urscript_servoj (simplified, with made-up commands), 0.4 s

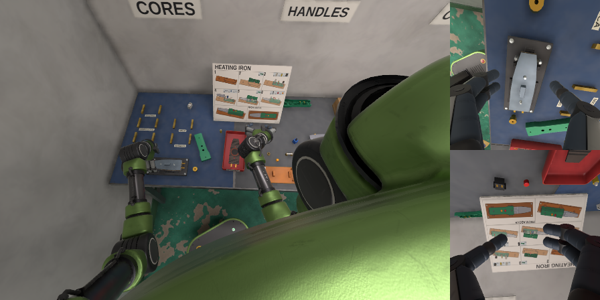R joints 13 -16 103 -63 -62 -36, 477 -430 150, 72 -39 -57, 46 89 -3, 53, tips 0 -36 133, 12 35 134, -12 35 134. L joints -13 10 81 11 -53 162, 578 87 82, -1 0 -100, 89 -45 -1, 83, tips 0 50 146, 12 -50 147, -12 -49 147. Torso joints 750. Base. Head -28 63. Camera 88 -31 945, 39 -21 -89, -48 -88 0
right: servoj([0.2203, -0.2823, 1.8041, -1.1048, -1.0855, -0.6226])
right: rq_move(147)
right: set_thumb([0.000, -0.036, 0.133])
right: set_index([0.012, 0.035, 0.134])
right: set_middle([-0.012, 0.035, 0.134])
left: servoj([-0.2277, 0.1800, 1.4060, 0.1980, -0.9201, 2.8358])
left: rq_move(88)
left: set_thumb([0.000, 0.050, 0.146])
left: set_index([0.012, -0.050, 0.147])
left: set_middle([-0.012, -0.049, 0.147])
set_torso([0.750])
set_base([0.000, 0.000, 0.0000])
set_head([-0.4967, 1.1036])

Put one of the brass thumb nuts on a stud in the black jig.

right: set_index([0.012, 0.034, 0.134])
right: set_middle([-0.012, 0.035, 0.133])
left: servoj([-0.1509, 0.2184, 1.3572, 0.2007, -0.9119, 2.8202])
left: rq_move(165)
left: set_thumb([0.000, 0.030, 0.129])
left: set_index([0.012, -0.029, 0.131])
left: set_middle([-0.012, -0.029, 0.131])
set_base([0.000, 0.000, -0.0001])
